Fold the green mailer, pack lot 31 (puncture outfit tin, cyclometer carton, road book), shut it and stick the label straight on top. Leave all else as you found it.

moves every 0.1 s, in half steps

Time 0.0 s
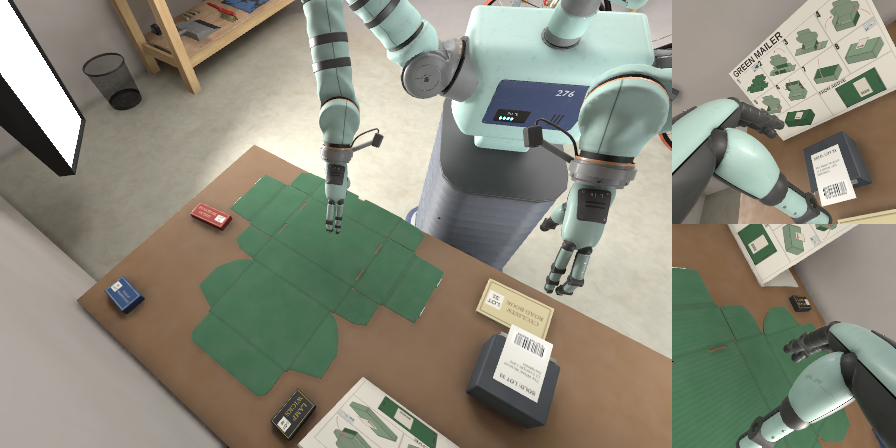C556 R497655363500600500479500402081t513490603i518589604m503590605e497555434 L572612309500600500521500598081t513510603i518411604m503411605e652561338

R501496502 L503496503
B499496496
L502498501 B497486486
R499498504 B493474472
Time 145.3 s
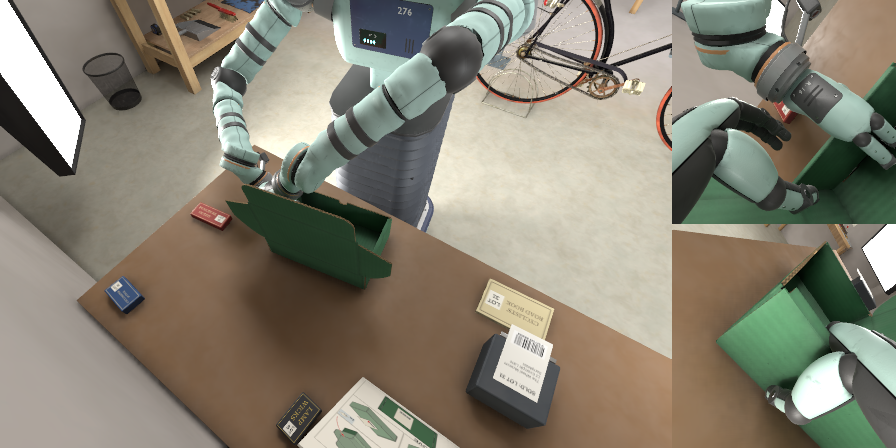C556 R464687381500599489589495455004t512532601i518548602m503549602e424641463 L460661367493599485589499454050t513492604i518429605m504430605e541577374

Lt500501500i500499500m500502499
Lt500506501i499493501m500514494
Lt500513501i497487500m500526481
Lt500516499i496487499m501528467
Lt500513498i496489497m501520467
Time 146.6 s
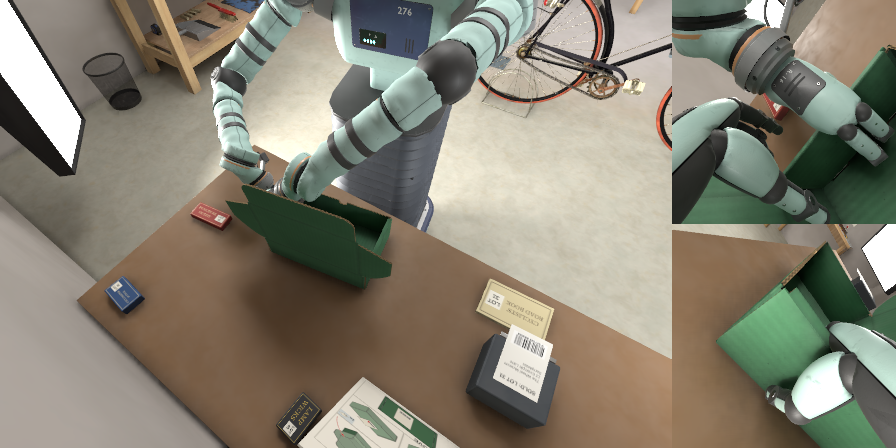C556 R464687381500599489589495455004t512532601i518548602m503549602e424641463 L460669367493599485589500455056t512507604i513415605m505463563e540583373

L502548499
L502532499
L502524501
R504518499 L504530499
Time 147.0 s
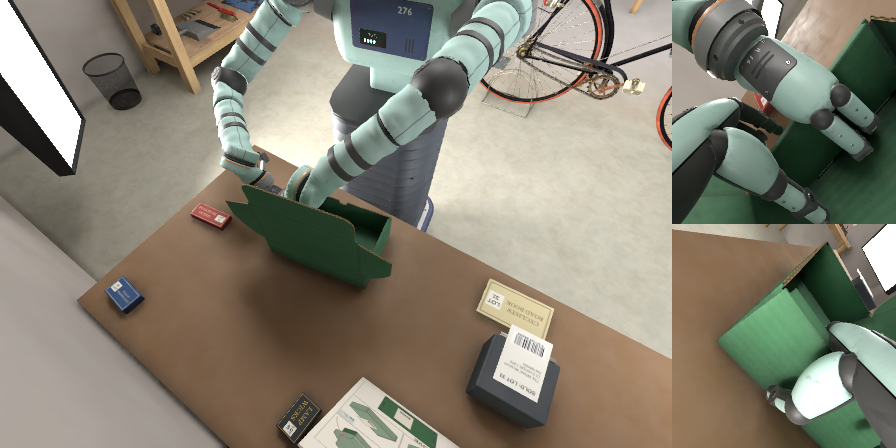C556 R464687381500599489589495455004t512532601i518548602m503550602e425641463 L459676367492598484589500455055t513507604i513415605m505463558e539590374

L506530500m501500505
R504516499501498498500 Lm501501506
Lm501501507
Lm500501508
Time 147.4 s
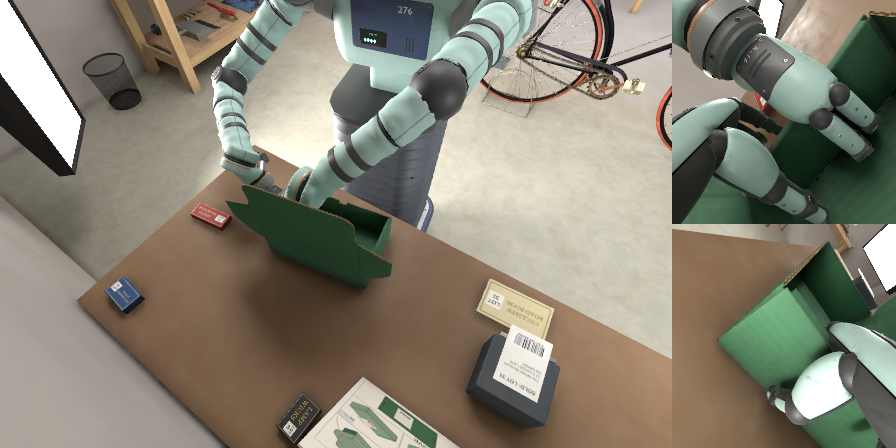C556 R464687381500599490589495455004t512532601i518548603m503550602e425641463 L459677367492598484589500455055t513507604i513415605m506463556e539591374

Lm500501509
Lm499501510
Rt504519492 Lm499501510
Rt502509497i499496499m500499500 L509528498m499500511
Rt500499500i500500501m500501500
Ri500501500 Lm500499512
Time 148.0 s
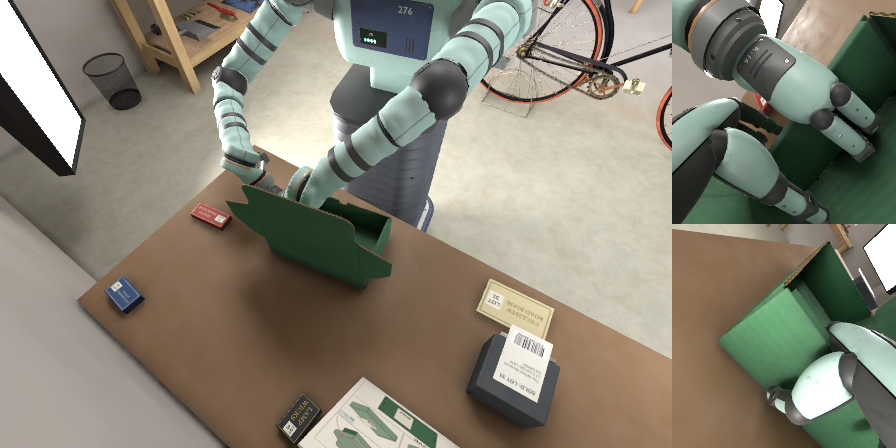C556 R464687381500599490589495455006t512531601i518548603m503550602e425641463 L459676367491598484589500455054t513507604i513415605m505465557e539591374

Rt500499500i501502500m500502500 Lm500499512
Rt500500499i501504500m500503500 Lm499498513
Rt500499500i501505501m500504501
Rt501490502i500514503m500509502 Lm499497513
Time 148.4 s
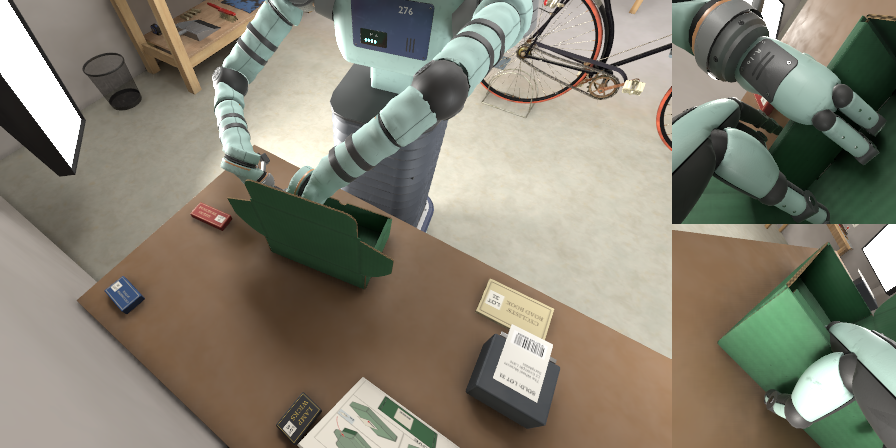C556 R465688381501599490589495456011t511528601i518549602m503553602e425641463 L459676367491598484589501455054t513507604i513415605m505465559e540591374

Rt502486503i500517503m500509502 Lm500497514
Rt502487503i500520503m500508502 Lm500496514
Rt501494501i499521502 Lm499496514
Rt500496501i499519502 L504530499m499495514
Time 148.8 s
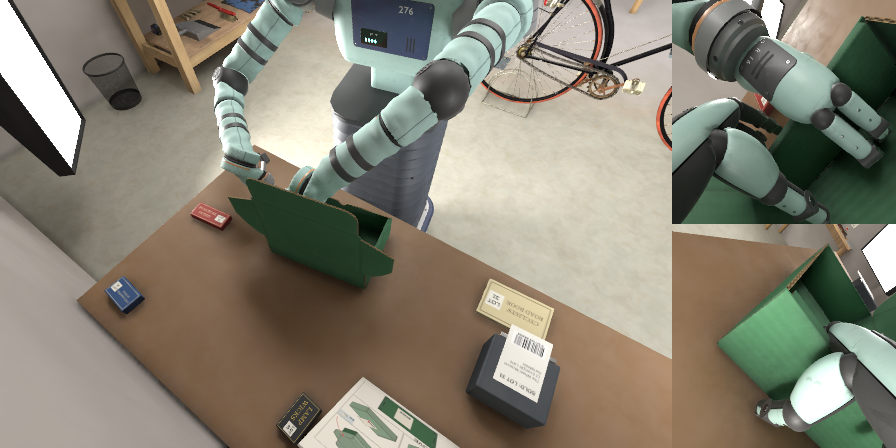C556 R465687381501599490590494456031t512517604i518560604m503562605e425641463 L460676367491598484589501455054t513507604i513415605m506465560e540591374

Ri499517501 Lm499495515
Rt500496501i499514501m500501500
Ri500511500 Lm499495515
Rt501495501i500504500
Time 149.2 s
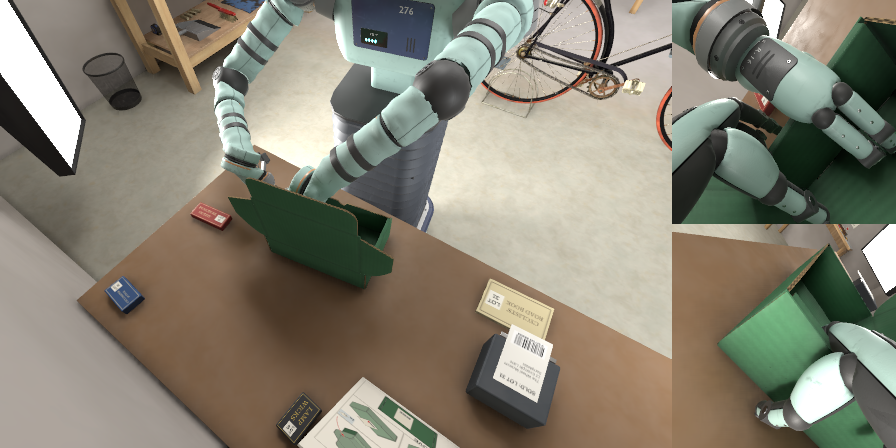C556 R465687381501599490590495456041t512516604i517576605m503563605e425641463 L460676367491598484589501455055t513507604i513415605m505464561e540591374

Ri501492500
R497510497i501488500 L502512501
R494500498t502495501i501487500 L502482501
R494492500i501487500 L500456500m500495512
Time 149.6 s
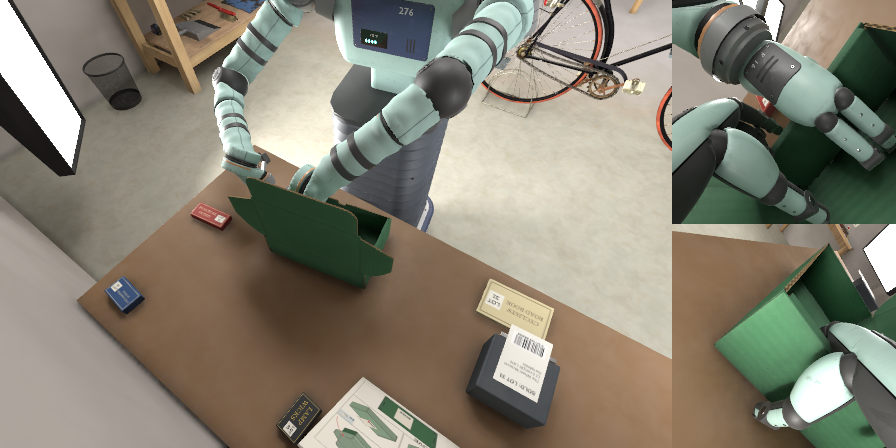C556 R465687380501599490590495456039t513515605i518569605m503564605e425641463 L460674367492599485589501455056t513507604i513415605m505462570e540588373

R497484503i500490499 L499434502m500496507
R502480507t500499500i500495500 L503440505m500502495
Rt499502499i500501500 L507470506m500503491
Rt499503499 Lm500504490
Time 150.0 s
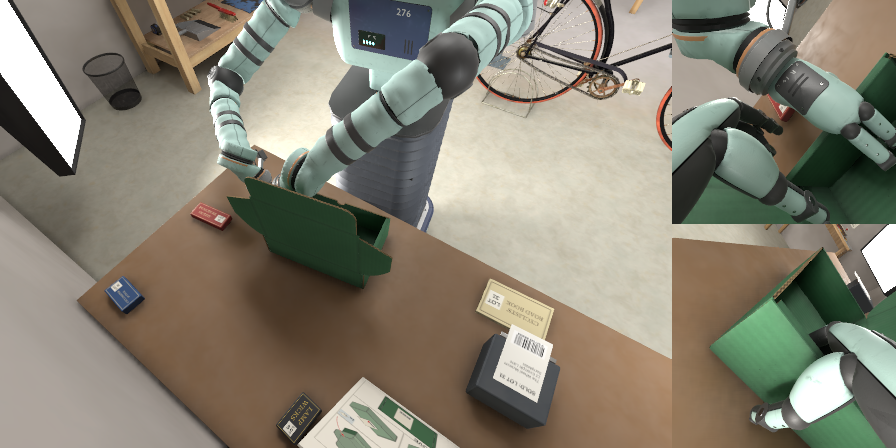C556 R464684381501599489590494456037t514512605i518561605m503564605e423640464 L460664367493599485589500454056t512507604i513415605m505461571e541578374

Ri500503500
Lm501501495
Rt500501500
hold
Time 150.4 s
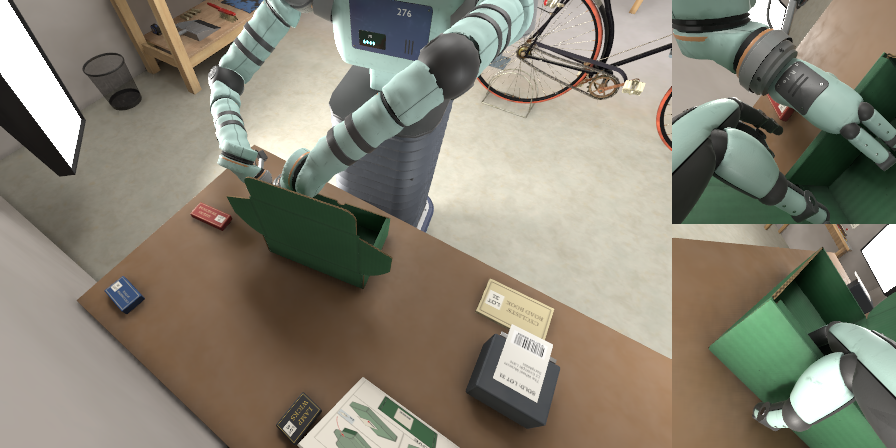C556 R464685381501599490590494456036t513514604i518563605m503564605e423640463 L460664367493599485589500454055t512507604i513415605m505463563e541579374

R503500505 Lm500500499
hold
hold
R502494501 L509496498
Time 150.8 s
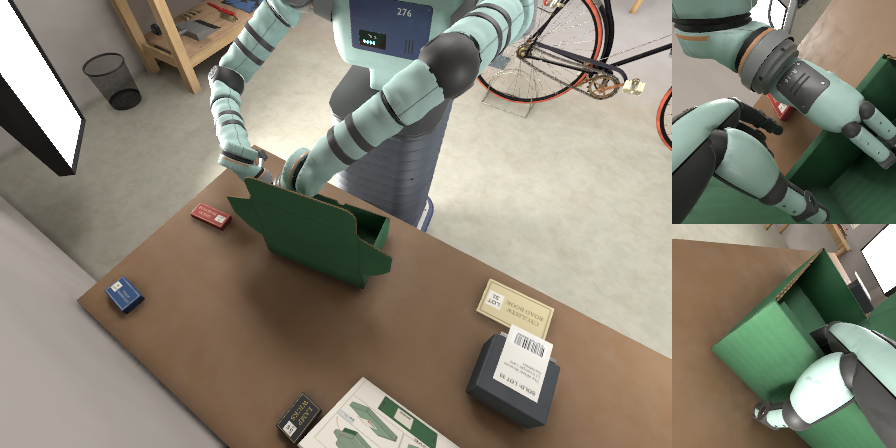C556 R464685381501599490590494456036t513515604i518564605m503564605e423640464 L460664367493599485589500454055t512507604i513415605m505463563e541578374

R502468501 L541490487
R502440501 L576486473
R504430501 L593482466
R506428502 L595482466
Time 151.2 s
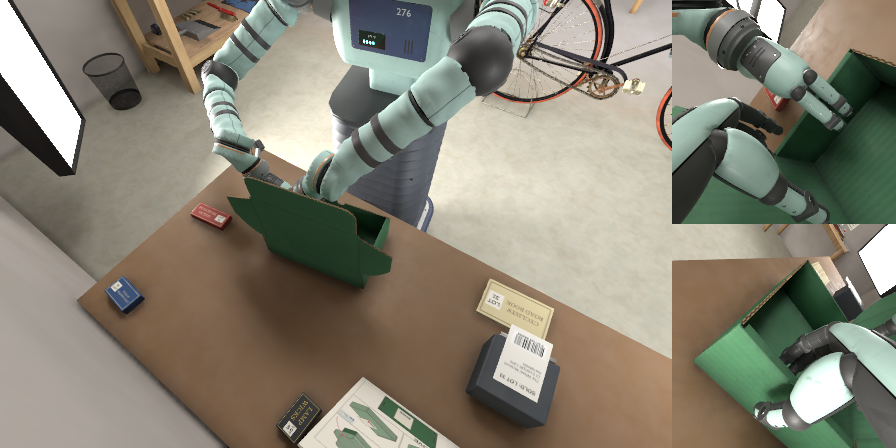C556 R464674381501599489590494456036t513515604i518564605m503564605e420635463 L473662362492599485589500455055t512507604i513415605m505463563e553573368

R507430510501502498500 L594482468
R513436520501502496500 L592482474502500501500
R521450535500504494500 L590482498506498502500
R530466548501506490500 L586484528510494503500
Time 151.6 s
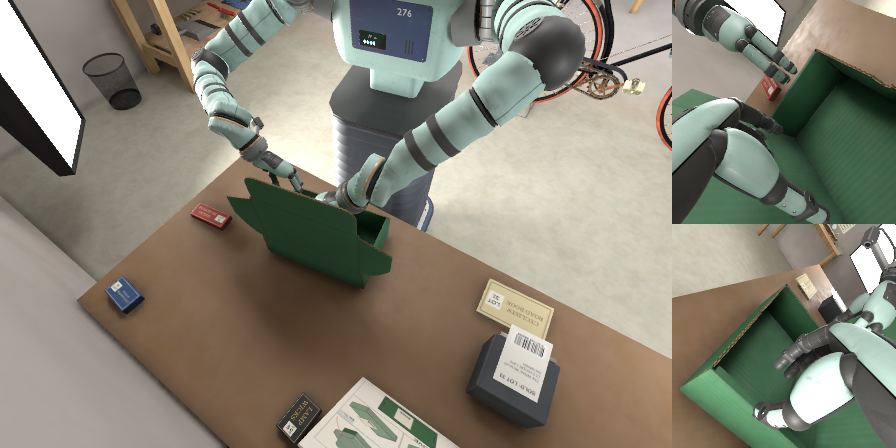C556 R467661385503599489588492454036t513515604i518564605m503564605e415629465 L493658357491599487590502455055t512507604i513415605m505463562e572568363

R536478556501506488500 L576486556513492506500
R538484558501506488500 L564488574515492506500
R538486558501506488500 L559490579517492507500
R536486558501506488500 L559490579517492507500
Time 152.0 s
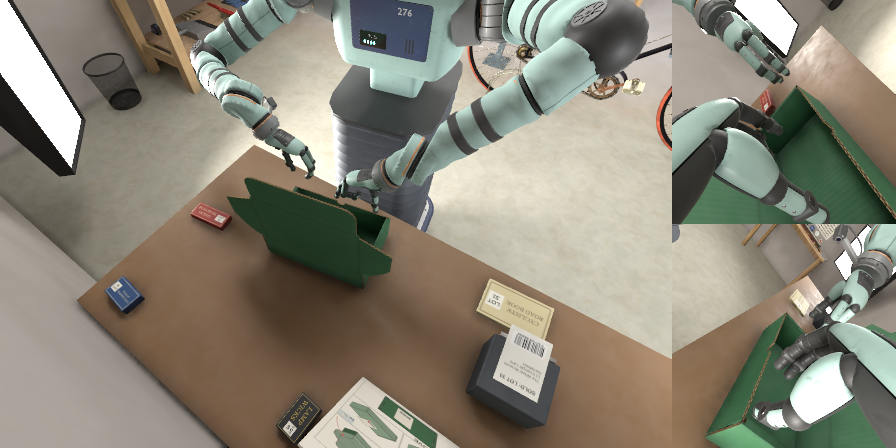C556 R475657398511599489585485449036t513515604i518564605m503564605e413629474 L508656372486599496592511462055t512507604i513415605m505463562e588565363

R536486558501506488500 L558490581517492507500
R538486558501508488500 L558490581517492507500
R538486558501508488500e503512540 L558490581519492507500
R537488554501506490500e507514535 L554492575517492507500
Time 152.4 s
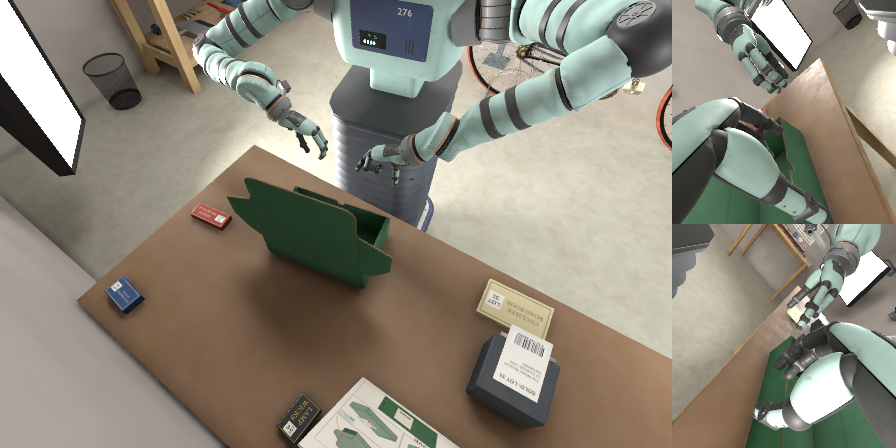C556 R483654411519597489580478444036t513515604i518564605m503564605e412630484 L520654390481598507593521470055t512507604i513415605m505463562e603567365

R522492533 L533494547509494505500
L510496515
hold
hold
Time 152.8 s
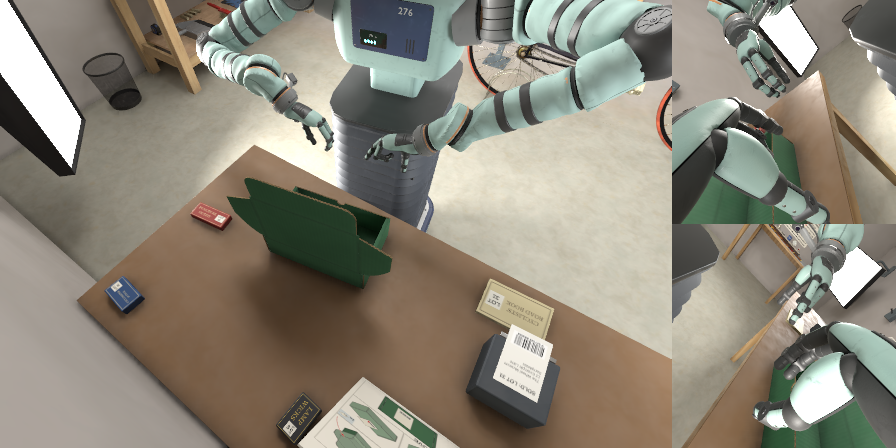C556 R486653415521597489579476443036t513515604i518564605m503564605e413631487 L524653396478597510594524474055t512507604i513415605m505463562e608569366

L501498502
hold
R503496505500500500500
hold
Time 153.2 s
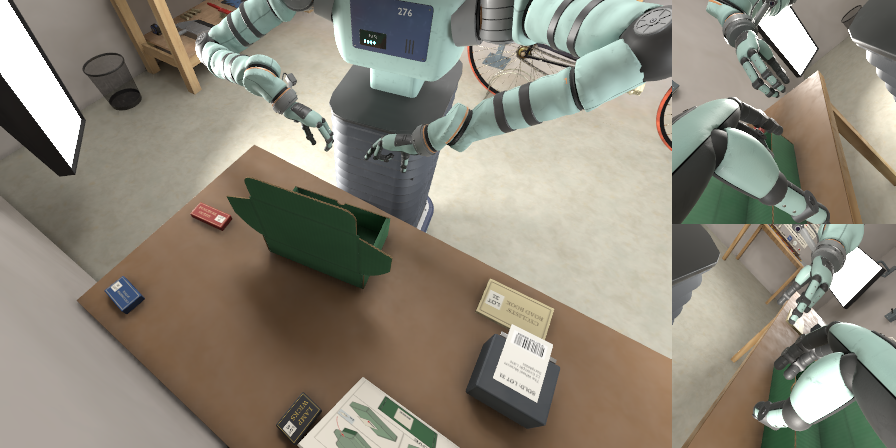C556 R486653415522597489579476443036t513515604i518564605m503564605e413631487 L525653396478597510594524474055t512507604i513415605m505463562e608569366

hold
hold
B504499505
B516496519
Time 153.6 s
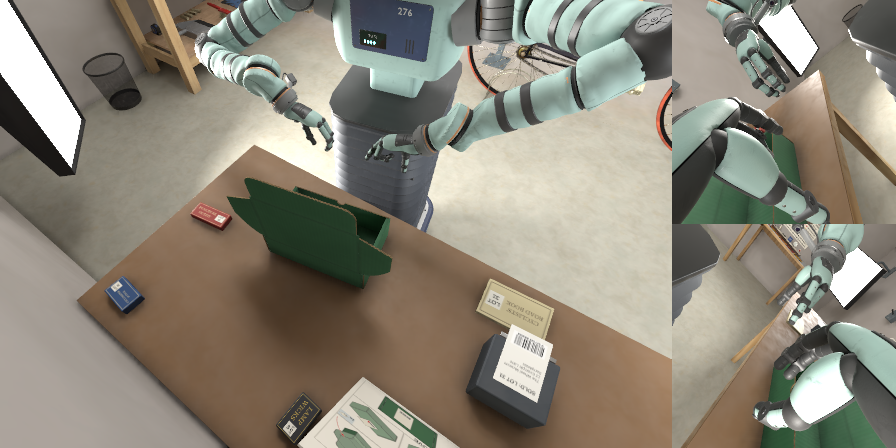C556 R486653414522597489580476444036t513515604i518564605m503564605e412631486 L525653395478597510594524475055t512507604i513415605m505463562e608569366

B531492536
B541490546
R493504488502500499500 B542490547
R497500495 B534492539
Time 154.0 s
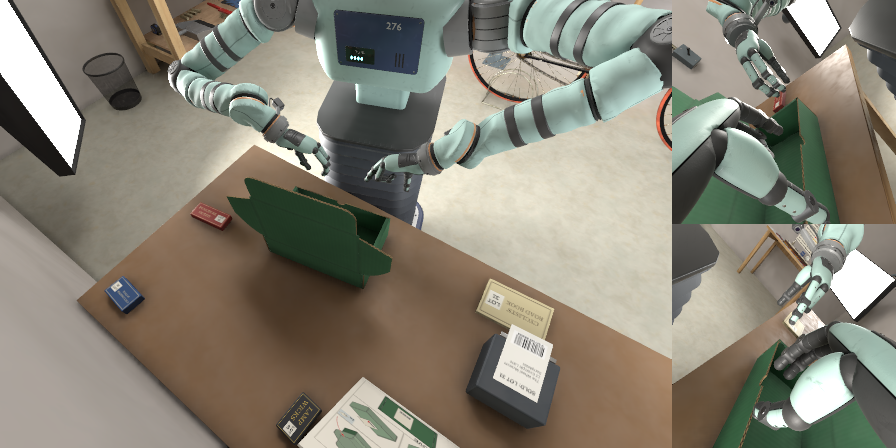C556 R483654391524597493586476455036t513515604i518564605m503564605e402631456 L524654378478597508597523488055t512507604i513415605m505463562e611569362

B518496522
hold
hold
hold
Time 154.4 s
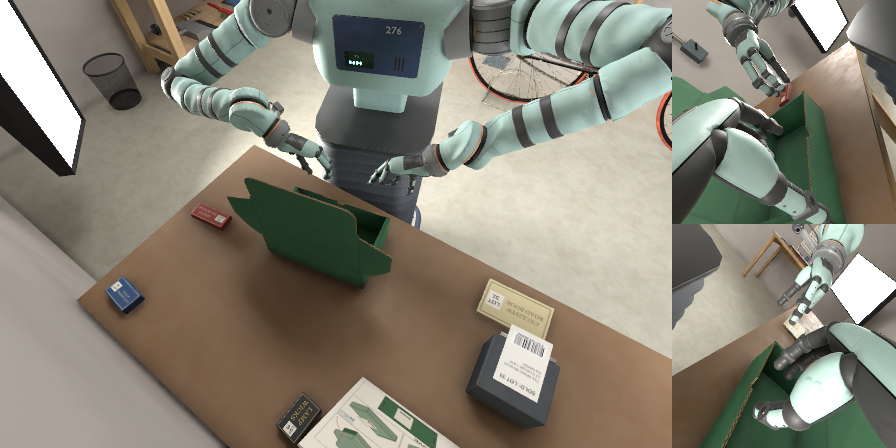C556 R485653391523597493587476458036t513515604i518564605m503564605e399631448 L526653378477597506597524490055t512507604i513415605m505463562e613569362

hold
hold
hold
hold
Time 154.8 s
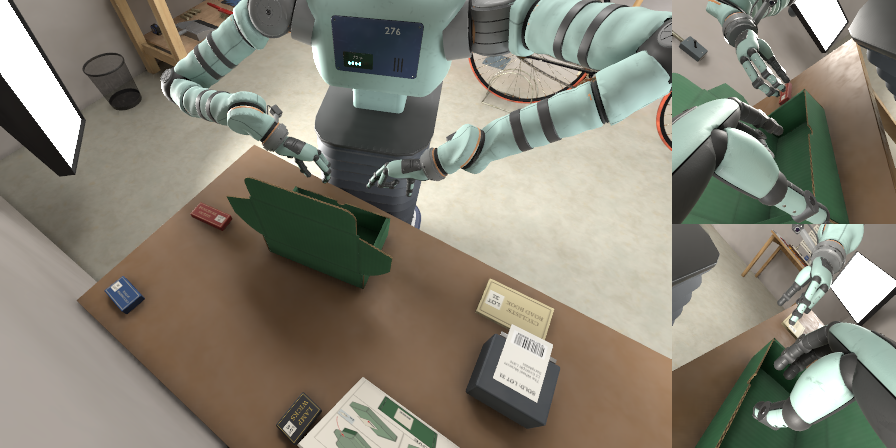C556 R484654389524597494587476457036t513515604i518564605m503564605e400631448 L525654376477597507597523490055t512507604i513415605m505463562e613569362

hold
hold
R499498504 L505498497500496500500
R482498505 L526498472501478496500
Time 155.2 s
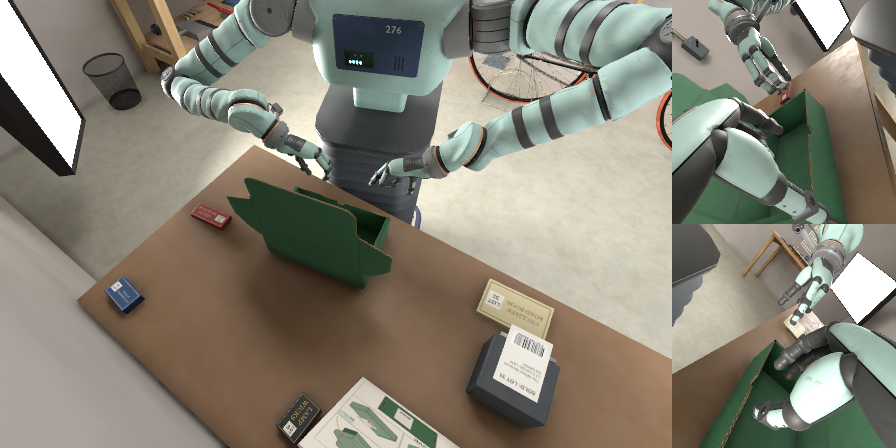C556 R484653390523597493587476457036t513515604i518564605m503564605e400631448 L527653376477597506597523494055t512507604i513415605m505463562e613569362

R466496511 L551498450503460490500
R462496518 L564496443503452488500
R461496520 L566496442501450488500
R460496518 L567496440501450488500
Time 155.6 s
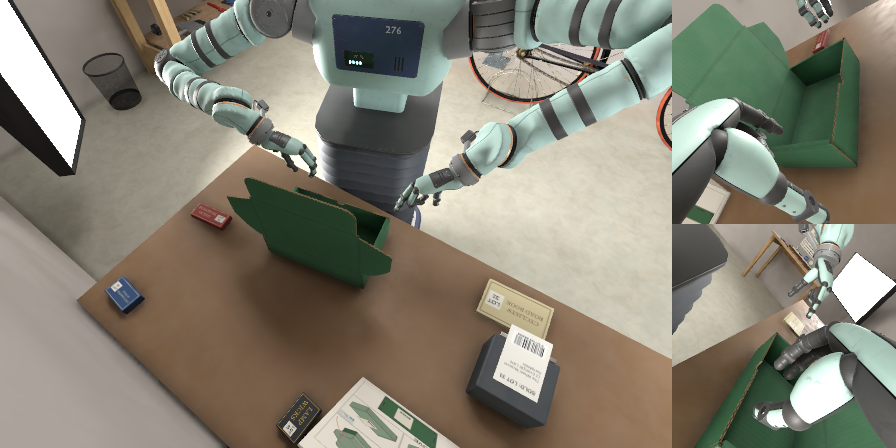C556 R475653393523597493587476457036t513515604i518564605m503564605e396625457 L541653362484599501594515529055t512507604i513415605m505463562e622564370

R458498515 L565498437503448488500
R460498516 L563498437501450488500e520482526
R460498516 L565498437501450488500e522494525
R460498516 L571500439501454490500e531504529
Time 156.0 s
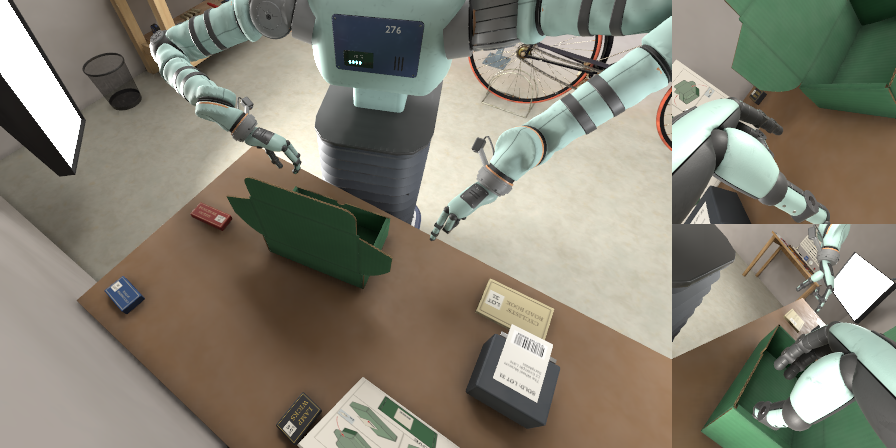C556 R465653396524597493587476457036t513515604i518564605m503564605e393618466 L555653348492600499578507563055t512507604i513415605m505463562e627560377

R460498518 L575504440501458490500e532512528
R462496518 L578510443502468492500e528516525
R460496516 L582514446502478494500e525516522
R460498516 L582518450499484496500e522518519
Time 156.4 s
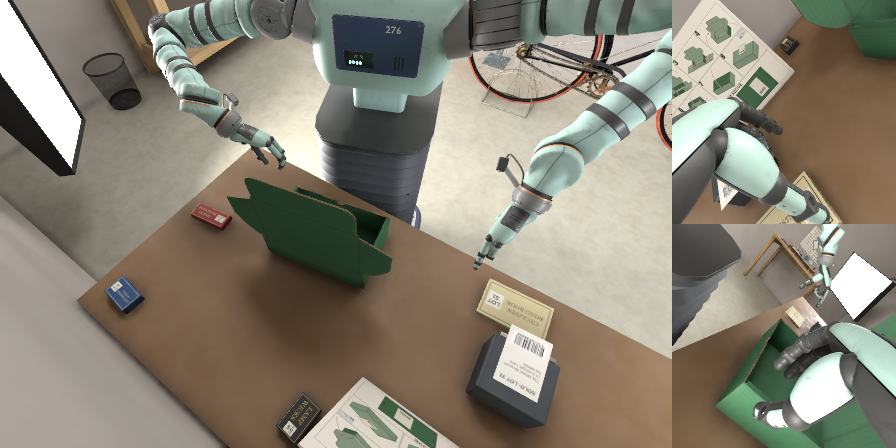C556 R456653400524597493587476457036t513515604i518564605m503564605e393612474 L573657336496600499562503578055t512507604i513415605m505463562e634563383

R460498516 L584518451499486496500e518518516
R460498516 L584522453499486496500e512516508
R460496518 L576528457499488496500e505518497
R460496518 L555550468501492498500e506542487
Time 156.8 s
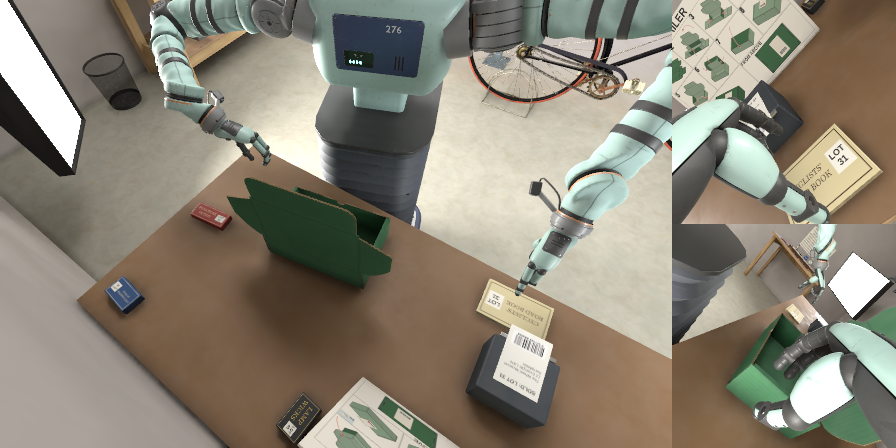C556 R447652403524597493587476457036t513515604i518564605m503564605e393608482 L590664325499600499555501583055t512507604i513415605m505463562e637567384

R462498516 L532568482501496498500e509558484
R477498508e504500514 L516546494e503544488
R495498505e501506502 L504512499498498499500e505514497
hold
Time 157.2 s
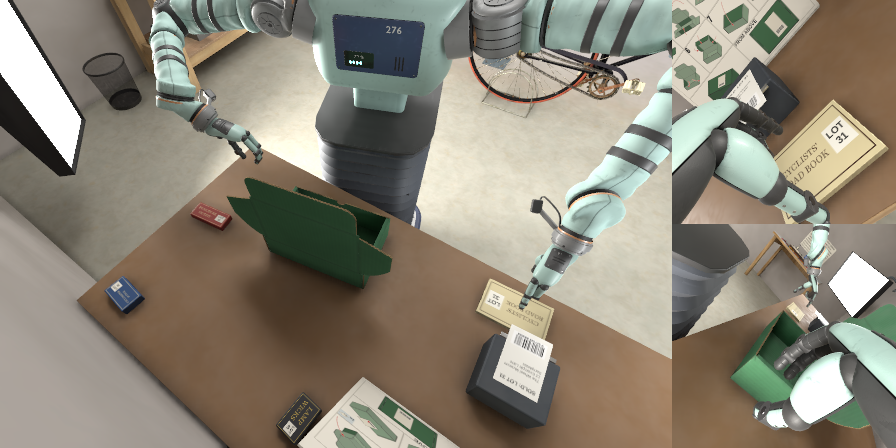C556 R443652405523597493587476457036t513515604i518564605m503564605e394608485 L593672323500600499554501584055t512507604i513415605m505463562e638575382

hold
hold
hold
R500498500
R500498500 L499496502
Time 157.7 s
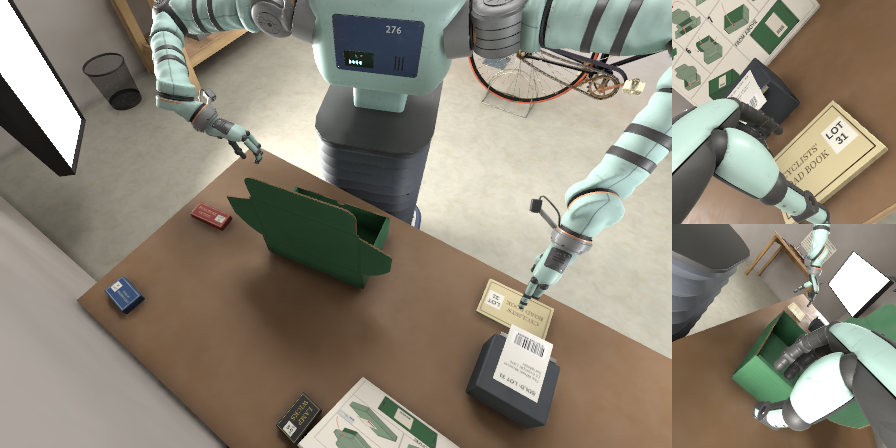C556 R443653405523597493587476457036t513515604i518564605m503564605e394608485 L593672324500600499554501584055t512507604i513415605m505463562e638575382

L499494502
hold
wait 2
Lt500501500i500498500m500500501
Lt500507498i501492497m499498510
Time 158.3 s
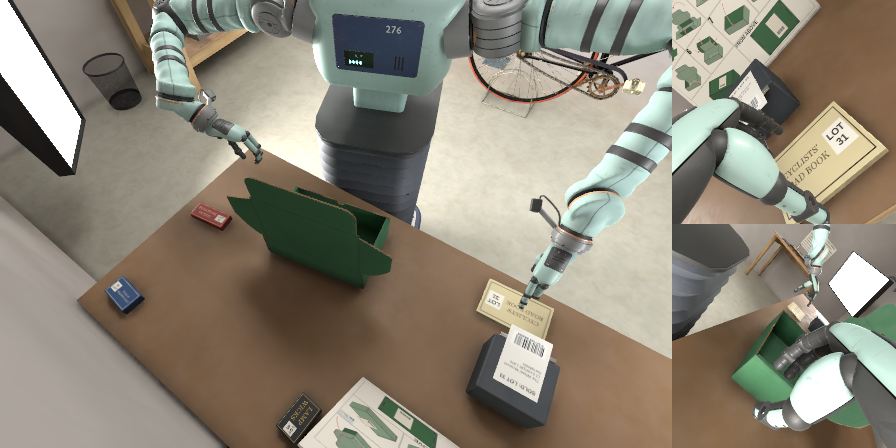C556 R443653404523597493587476457036t513515604i518564605m503564605e394608485 L593672324500600499554501584056t512507604i513415605m505463563e638575382

Lt498515493i503483492m498477530
Lt499520488i504480488m498445532
Lt500518487i504483488m499432518
Li502489491m500449501
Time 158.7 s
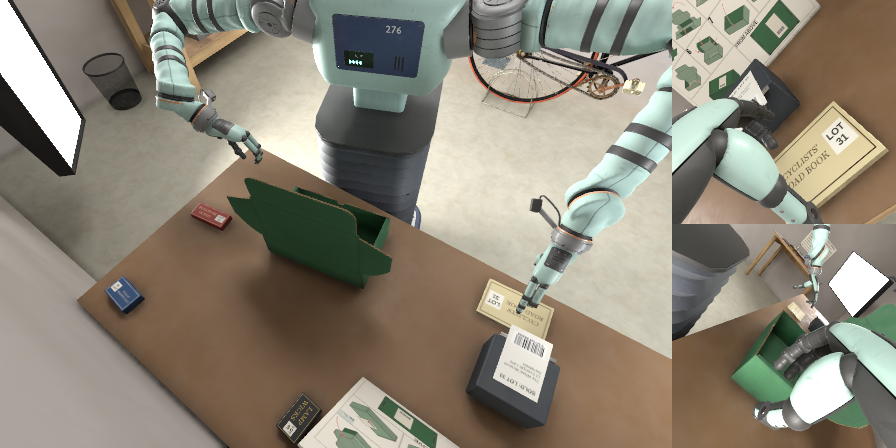C556 R443653404523597493587476457036t513515604i518564605m503564605e394608485 L593672324500600499554501584081t512526594i517395594m503418599e638575382

Li501495495m500475494
Lt501502497m500489495
hold
L499508498t500496504i500505504m500502504
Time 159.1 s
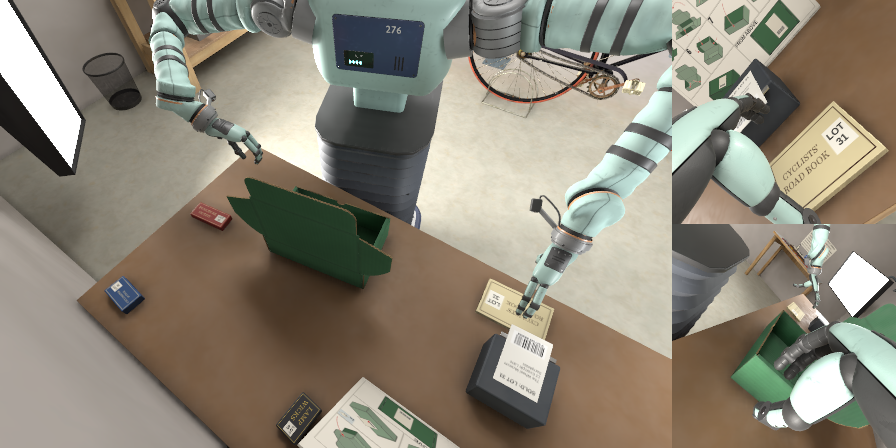C556 R443653404523597493587476457036t513515604i518564605m503564605e394608485 L593672324500600499554501584081t513531589i517390590m503391592e638575382

L493528490m500504504
L490540485t500496504m500505504
L488542484t500497502i500504503m500505503
L489538487i500504503
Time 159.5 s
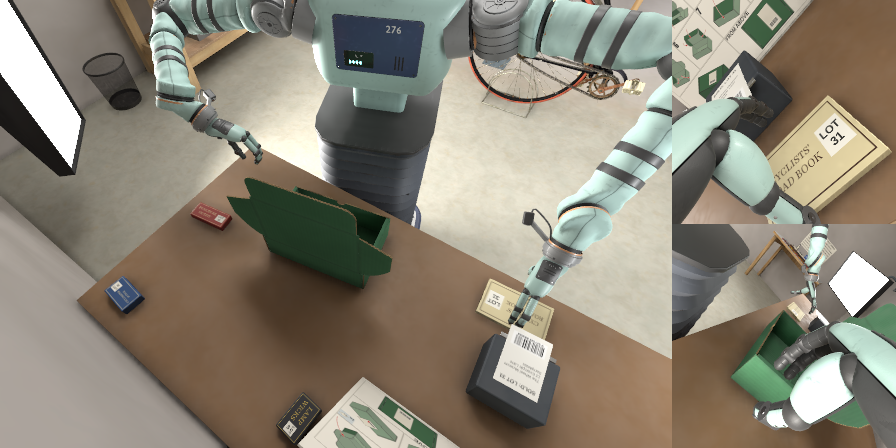C556 R443653404523597493587476457036t513515604i518564605m503564605e394608485 L591680320500600500554501584081t513526593i517396594m503396596e636582378

L494530490t500498501
L496524493t500498502
L495522495t500498502
L497516497t500498502
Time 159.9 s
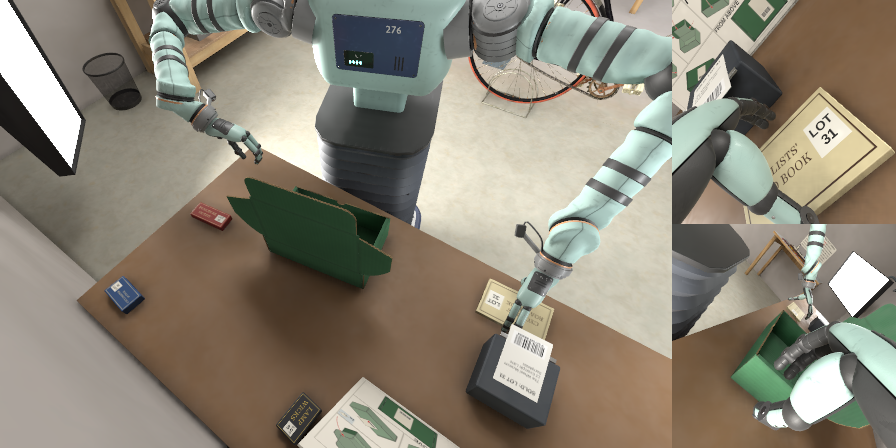C556 R443653405523597493587476457036t513515604i518564605m503564605e394608485 L589687318500600499554501584081t513524595i517399596m503398598e635589375

L498506499i500502501m500502501
Lt500501500i500500501m500500501
Lt500497501i500501501m500501501
Lt500500499i501499500m500499500
hold
